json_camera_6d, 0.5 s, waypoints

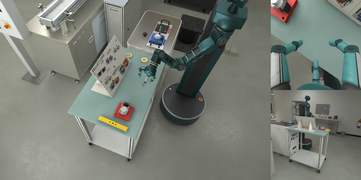R 71 -74 1441, -37 61 70, 24 -67 71, 85, tips 0 -51 152, 44 25 152, -44 26 152. Base. Camera 2128, 5 -55 -83
{"arm": {"position": [0.071, -0.074, 1.441], "rotation": [-0.899, -0.427, -0.101, 0.238, -0.667, 0.706], "gripper": 0.085, "thumb": [0.000, -0.051, 0.152], "index": [0.044, 0.025, 0.152], "middle": [-0.044, 0.026, 0.152]}, "base": [0.000, 0.000, 0.000]}

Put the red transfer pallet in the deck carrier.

{"arm": {"position": [0.071, -0.073, 1.441], "rotation": [-0.900, -0.425, -0.102, 0.235, -0.668, 0.706], "gripper": 0.086, "thumb": [0.000, -0.051, 0.152], "index": [0.045, 0.026, 0.152], "middle": [-0.045, 0.026, 0.152]}, "base": [0.138, 0.000, -0.007]}
